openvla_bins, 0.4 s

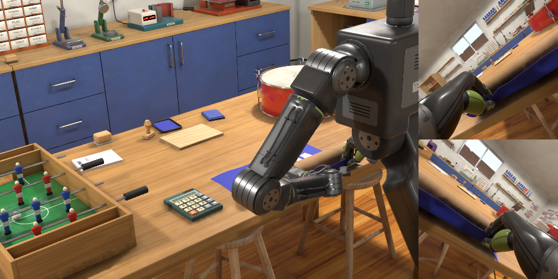R 436 70 1877, -29 61 74, -54 -74 40, 0, tips 16 38 125, 23 50 126, 3 49 126, -13 47 122, -28 49 109. L 209 148 1728, -31 60 74, 53 75 -39, 0, tips 15 -35 125, 20 -48 125, 4 -47 125, -12 -47 122, -27 -49 109. Base. Camera 851, -6 -92 -39

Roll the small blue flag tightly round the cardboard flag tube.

126 125 129 124 131 126 0 128 128 128 128 128 128 128 128 128 128 128 128 128 128 128 126 125 129 124 130 125 0 128 128 128 128 128 128 128 128 128 128 128 128 128 128 128 128 128 128
